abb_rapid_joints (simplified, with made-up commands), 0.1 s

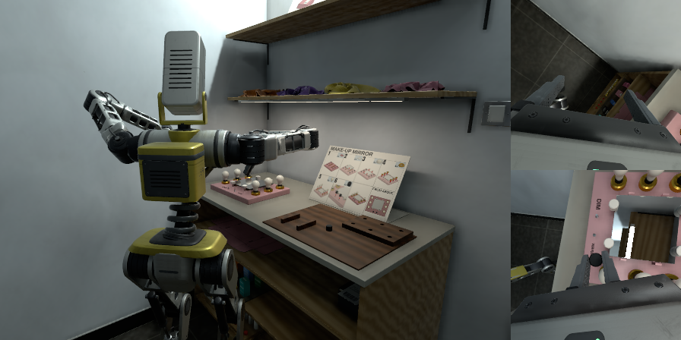R joints 92 42 -95 88 -76 57 -25, 543 -120 150, 21 47 -86, 91 -41 0, 22. L joints 138 44 -144 122 -85 74 -47, 392 286 169, 12 32 -94, 94 -34 0, 110. Torso joints 388. Base. Camera -902 -377 493, 96 14 -22, 15 -99 -1
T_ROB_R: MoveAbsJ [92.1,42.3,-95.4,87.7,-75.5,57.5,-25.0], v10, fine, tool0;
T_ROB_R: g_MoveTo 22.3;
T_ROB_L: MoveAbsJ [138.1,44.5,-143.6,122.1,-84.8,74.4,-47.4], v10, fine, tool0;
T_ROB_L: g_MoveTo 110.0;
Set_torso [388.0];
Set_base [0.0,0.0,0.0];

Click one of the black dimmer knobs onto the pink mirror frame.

T_ROB_R: MoveAbsJ [90.6,31.9,-94.1,77.0,-74.8,58.0,-28.0], v500, fine, tool0;
T_ROB_R: g_MoveTo 0.0;
T_ROB_L: MoveAbsJ [138.1,44.5,-143.6,122.1,-84.8,74.4,-47.5], v10, fine, tool0;
